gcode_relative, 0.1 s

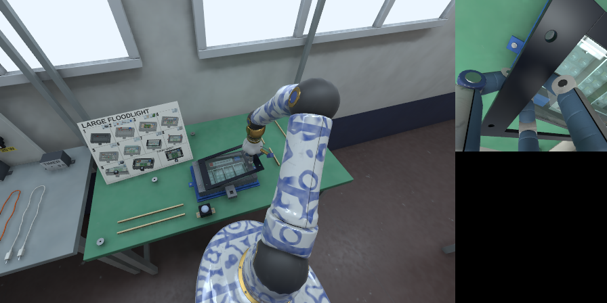R 508 -133 879, 1 1 -100, 0 100 1, 4, tips 0 -15 143, 5 -5 146, -5 -5 146. Base. Camera 14 129 1605, 61 -19 -77, -29 -96 0

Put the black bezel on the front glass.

G91 G1 X-0.3 Y1.2 Z0.6 A0.0 B0.0 C0.0 S26.2
